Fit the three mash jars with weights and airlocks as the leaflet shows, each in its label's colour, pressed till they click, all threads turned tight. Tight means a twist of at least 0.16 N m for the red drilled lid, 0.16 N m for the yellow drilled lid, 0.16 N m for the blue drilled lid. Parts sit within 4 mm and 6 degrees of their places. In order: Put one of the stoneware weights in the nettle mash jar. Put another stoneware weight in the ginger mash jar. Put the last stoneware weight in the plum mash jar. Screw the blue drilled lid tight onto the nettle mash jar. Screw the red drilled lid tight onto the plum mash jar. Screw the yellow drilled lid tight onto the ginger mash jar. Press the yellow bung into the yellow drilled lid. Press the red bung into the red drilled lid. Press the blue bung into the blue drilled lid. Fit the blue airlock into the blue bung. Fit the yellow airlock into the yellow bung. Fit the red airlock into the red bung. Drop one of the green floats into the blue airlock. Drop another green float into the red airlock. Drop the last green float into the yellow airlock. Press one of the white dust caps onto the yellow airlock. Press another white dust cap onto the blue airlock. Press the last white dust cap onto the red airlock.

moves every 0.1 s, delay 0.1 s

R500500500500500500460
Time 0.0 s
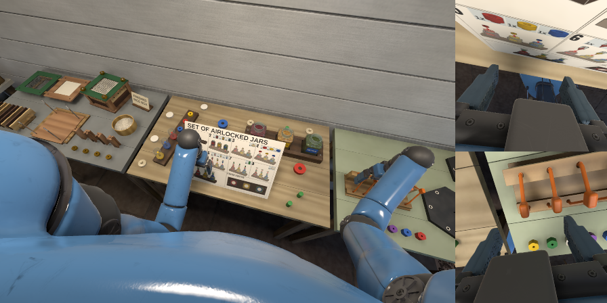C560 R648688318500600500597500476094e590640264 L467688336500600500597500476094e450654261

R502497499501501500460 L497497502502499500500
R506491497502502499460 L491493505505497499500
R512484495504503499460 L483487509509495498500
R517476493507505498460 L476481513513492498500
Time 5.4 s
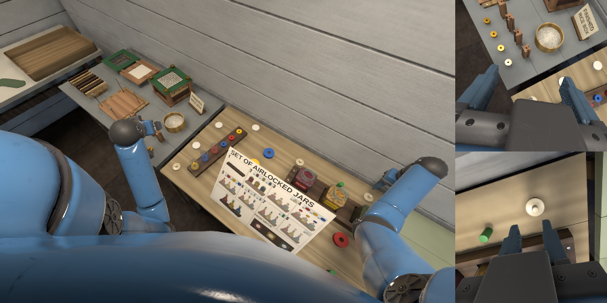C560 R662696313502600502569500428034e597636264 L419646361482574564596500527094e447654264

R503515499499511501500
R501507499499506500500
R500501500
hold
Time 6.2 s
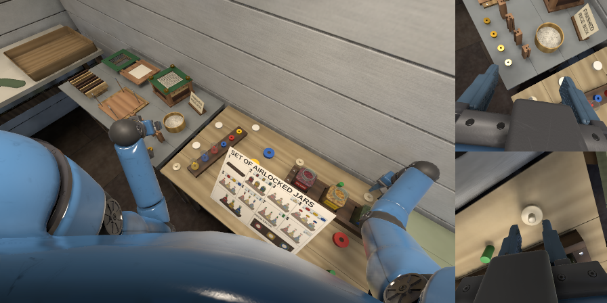C560 R664705312500600500555500416034e601633265 L419646361482574564596500527094e447654264

R500519500
R500515500
R500509500500499500500
R500504500
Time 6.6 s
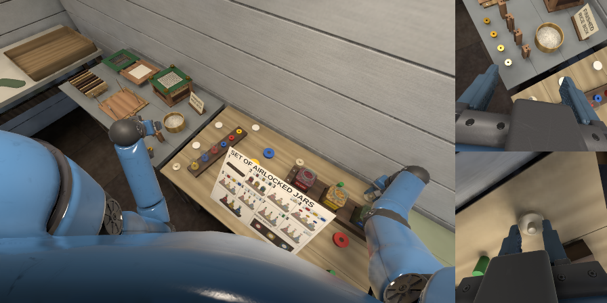C560 R664713312500600500555500416034e602631267 L419646361482574564596500527094e447654264

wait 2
R500500500500500500476
hold
R500499500
hold
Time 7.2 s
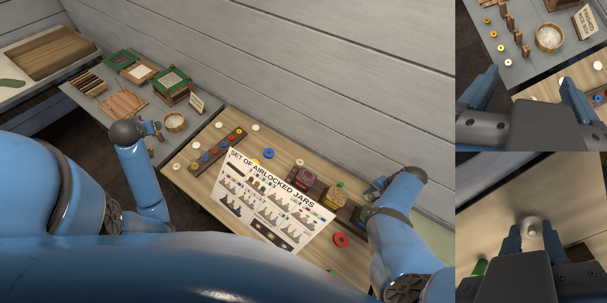C560 R664714312500600500556500417034e603630267 L419646361482574564596500527094e447654264

hold
R499500499
hold
hold
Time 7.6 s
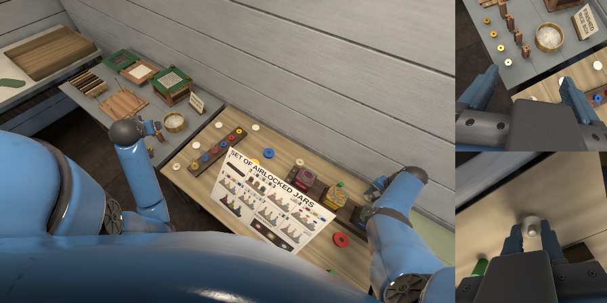C560 R664714312500600500556500417023e603631267 L419646361482574564596500527094e447654264

hold
R500500500500500500496
hold
R500498500
R500496500
R501492500
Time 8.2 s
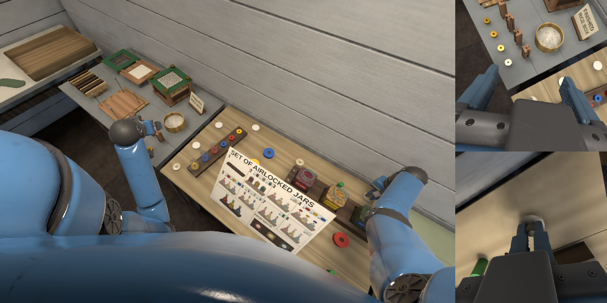C560 R664714312500600500556500417013e603631267 L419646361482574564596500527094e447654264

R502486499501501500500
R508477493501503500500
R515469486501505499500
R523463480501508498500
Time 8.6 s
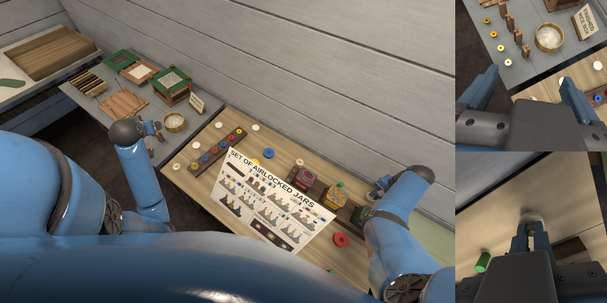C560 R667705310501600501553500415013e602633263 L419646361482574564596500527094e447654264

R528460476501509498500
R528462476501509498500
R524467479501508498500
R518475484500506498500
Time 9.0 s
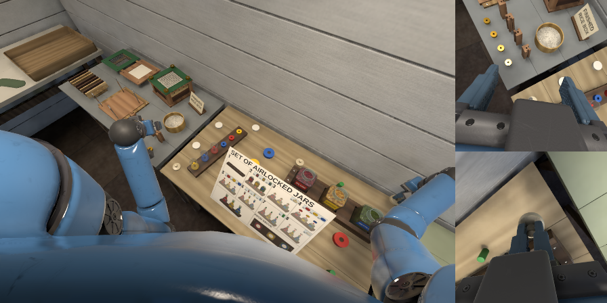C560 R677691301503600502543501410013e605632260 L419646361482574564596500527094e447654264

R513482490500504498500
R506491495500503499500
R502497499
R500500500
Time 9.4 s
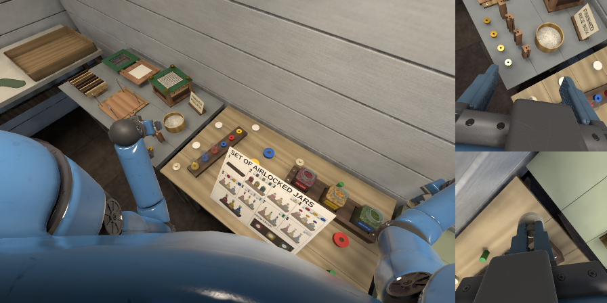C560 R683682296506600503536500407013e608631258 L419646361482574564596500527094e447654264

hold
R500499500 L500499500
R500495500e500496500 L500495500e500495500
R500489500e500490500 L500489500e500489500
R499487500e500487500 L499487500e500486499
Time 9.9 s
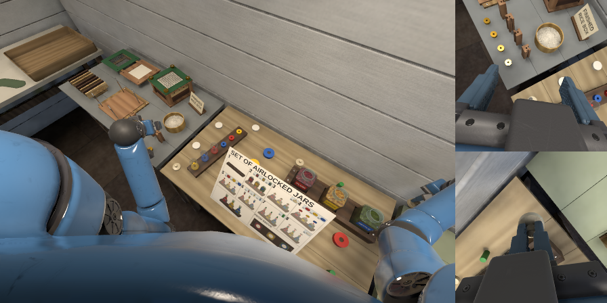C560 R683682296506600502536500407013e608630258 L419646361482574564596500527094e447654264

R499490499e500490500 L499491499e500490499
hold
R500500500
hold
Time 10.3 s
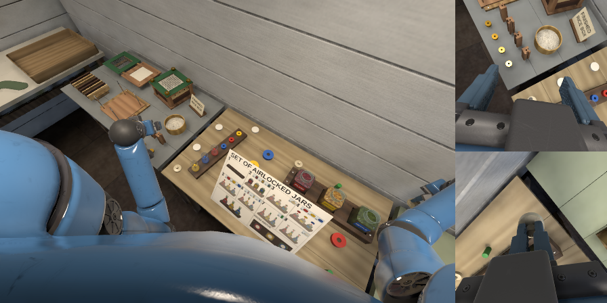C560 R683682296506600503536500407013e608631258 L419646361482574564596500527094e447654264

hold
hold
B501503500
B502512500
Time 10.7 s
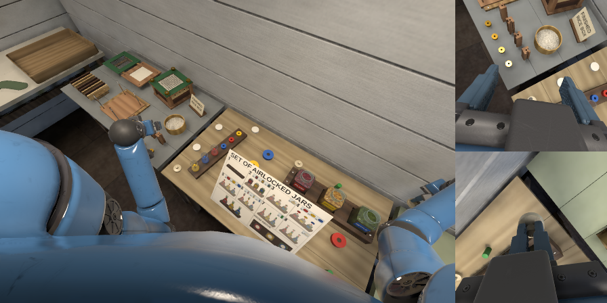C560 R683683296506600502536500407013e608630258 L419646361482574564596500527094e447654264

B504526499
B506540498
B507551498
B508557498
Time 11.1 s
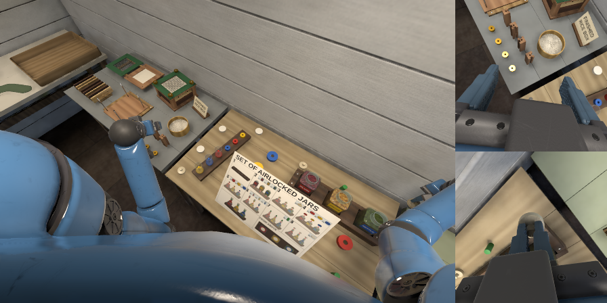C559 R681684297505600503536501407013e605630260 L418645361481574565596501527094e444654265

B509558498
B508554497
L504498499 B507547498
B505536498
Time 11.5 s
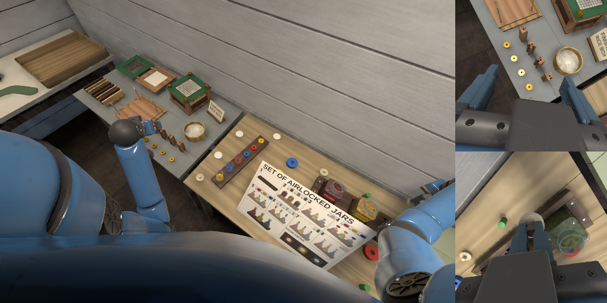C560 R684681296507600502536500407013e610630258 L420647360482574564596500527094e450654263

B504523499
B501509499
hold
hold
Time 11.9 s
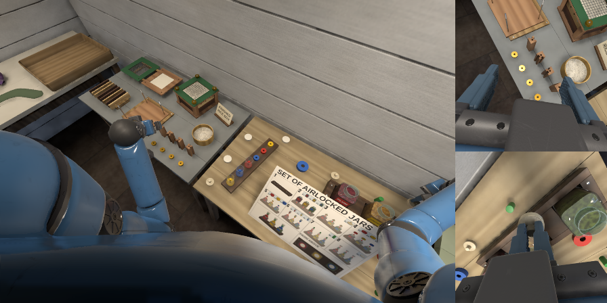C560 R684682296507600502536500407013e610630257 L420647360482574564596500527094e449654263

hold
hold
hold
hold
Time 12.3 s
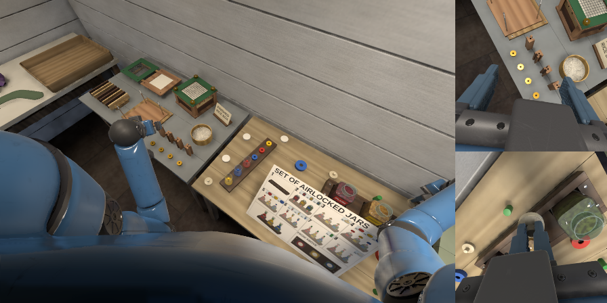C560 R682683296506600503536500407013e607631259 L419645361481574565596500527094e446654264

hold
hold
hold
R502499492500501501500
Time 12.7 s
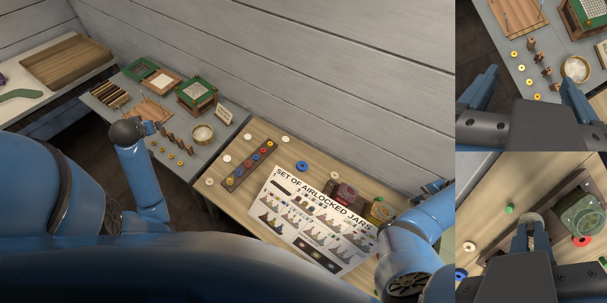C560 R683682296506600502536500407013e609630258 L420646361482574564596500527094e448654264

R502497484500502501500
R502496475499503502500
R502495466499505502500
R504493460499505502500
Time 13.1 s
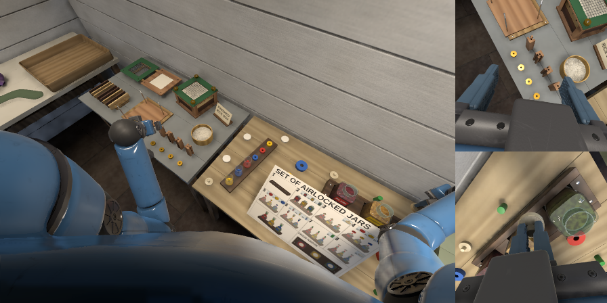C560 R683682289504600502533500406013e608631255 L419646361482574564596500527094e447654264

R505494460499505503500
R504496468499504503500
R503497478499503502500
R501498489
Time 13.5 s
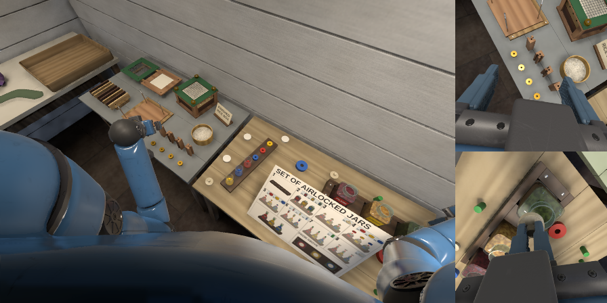C560 R685679272500600501526500403013e610633248 L419646361482574564596500527094e447654264

hold
R499500500
hold
R500501499
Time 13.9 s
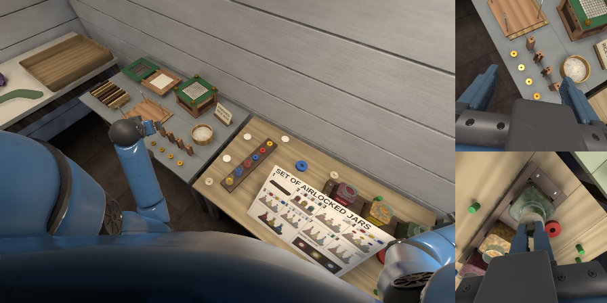C560 R686679270500600500525500403013e610633247 L419646361482574564596500527094e447654264

R499507499
R498515499
R499520499
R499522500
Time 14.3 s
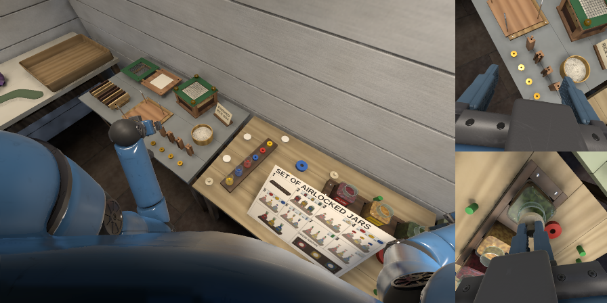C560 R685682270500600500525500403013e609633247 L419646361482574564596500527094e447654264

R500519500
R500515500
R500511500
R500508500
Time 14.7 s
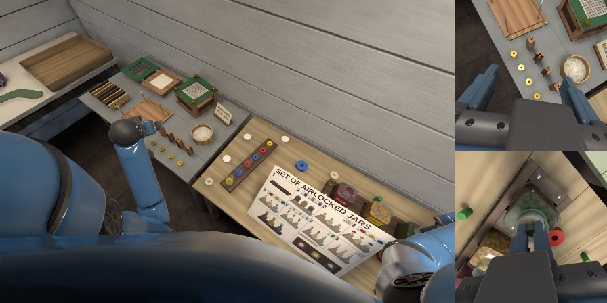C560 R685691270500600500525500403013e609634247 L419646361482574564596500527094e447654264

R500504500
hold
hold
hold
hold
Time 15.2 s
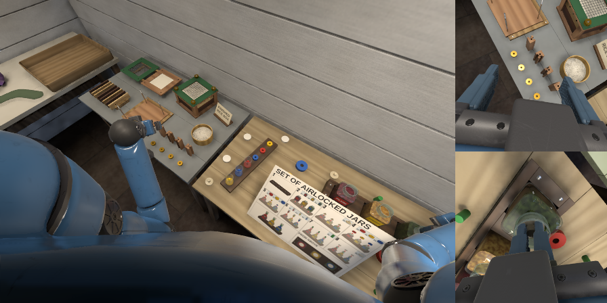C560 R685693270500600500525500403013e608634247 L419646361482574564596500527094e447654264

R499499500
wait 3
R500499500500500500510
R500499500500500500504
hold
R500500500
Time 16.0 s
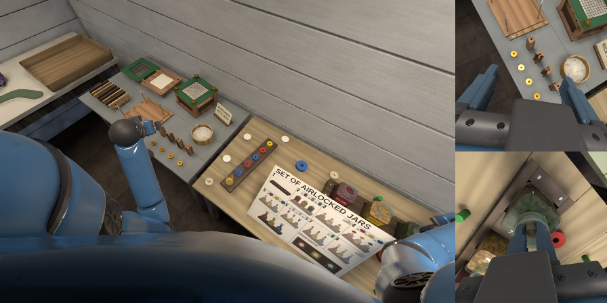C560 R685693270500600500525500403019e608634247 L419646361482574564596500527094e447654264

R500496500
R500490500
R497485506500499501500
R493483516500497500500
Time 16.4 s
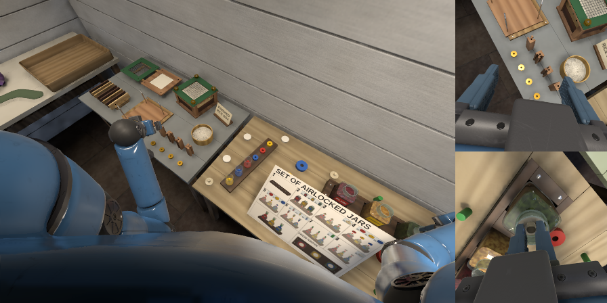C560 R685690270500600500525500403016e608634247 L419646361482574564596500527094e447654264

R487486529500494500500
R480495540500491500500
R476502547500489500500
R474507547500488501500
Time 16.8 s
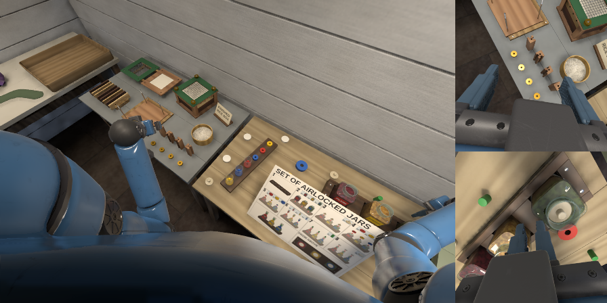C560 R677687287500600500538500407017e605635254 L419646361482574564596500527094e447654264

R474510546500488501500
R473512545500488500500
R472512544501488500500
R471513542501488500500
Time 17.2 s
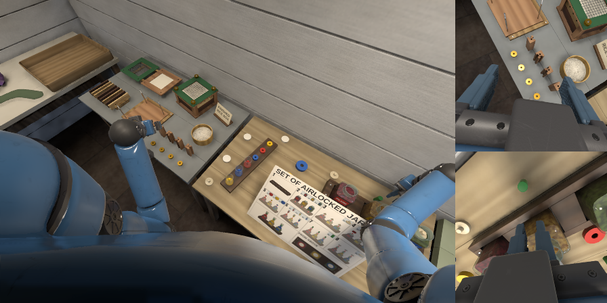C560 R666691305500600499552500415017e600635260 L419646361482574564596500527094e447654264

R470515541501488500500
R468516540500488500500
R467517539500488500500
R466518538501488500500
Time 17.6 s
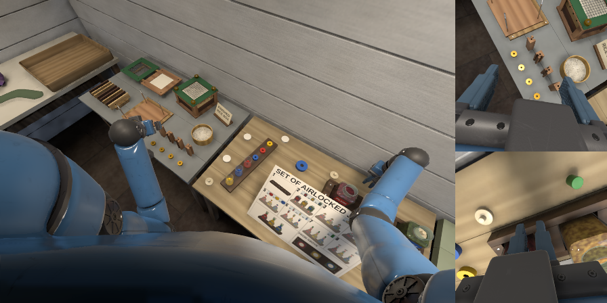C560 R653698324500600499567500426017e595635268 L419646361482574564596500527094e447654264

R468518534501489500500
R470516530500491500500
R475513524500492500500
R482510517500494500500
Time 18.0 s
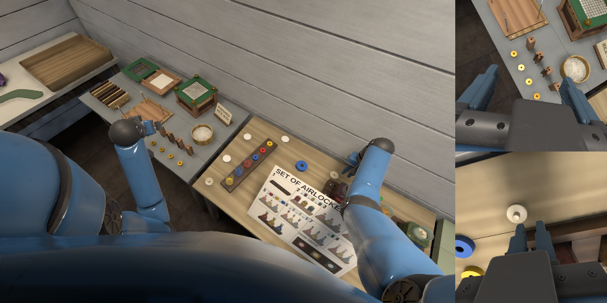C560 R639706338500600499578500438017e591633276 L419646361482574564596500527094e447654264

R489506510501497501500
R496502504501499500500
hold
R500499500
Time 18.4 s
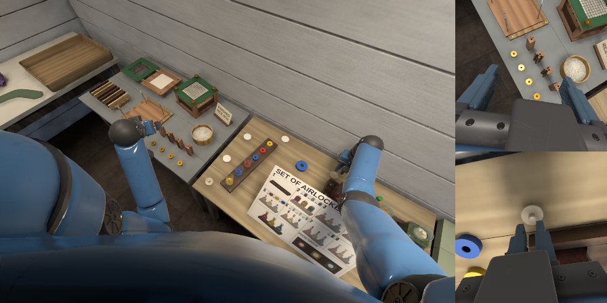C560 R635708342500600500581500441017e589632279 L419646361482574564596500527094e447654264

hold
hold
R501508500500500501518
R502516499
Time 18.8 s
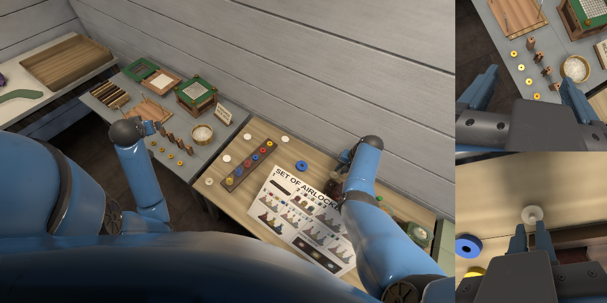C560 R635708342500600500581500441017e589631279 L419646361482574564596500527094e447654264

R501519499500499500500
R501519500
R500514500
R500509500
